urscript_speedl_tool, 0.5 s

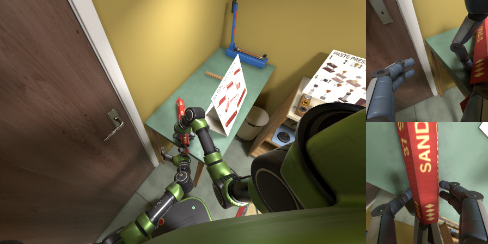R 11 817 414, 12 99 1, 99 -12 10, 49, tips 0 -34 146, 12 32 146, -12 32 147. L -81 805 346, -63 31 71, 78 30 55, 119, tips 0 103 127, 12 -33 147, -12 -33 147. Base. Head -20 57. Camera 1660, 0 84 54, 100 0 0

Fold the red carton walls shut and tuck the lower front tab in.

speedl(in_tool([0.000, 0.000, 0.000, 0.00, 0.00, 0.00]), a=5) # right
rq_move(198) # right
set_thumb([0.000, 0.021, -0.005]) # right
set_index([0.000, -0.016, -0.003]) # right
set_middle([0.000, -0.019, -0.004]) # right
speedl(in_tool([0.000, 0.000, 0.000, 0.00, 0.00, 0.00]), a=5) # left
rq_move(12) # left
set_thumb([0.000, 0.009, -0.009]) # left
set_index([0.000, 0.000, 0.000]) # left
set_middle([0.000, 0.000, 0.000]) # left
set_base([0.000, 0.000, 0.000])
set_head([0.00, 0.00])
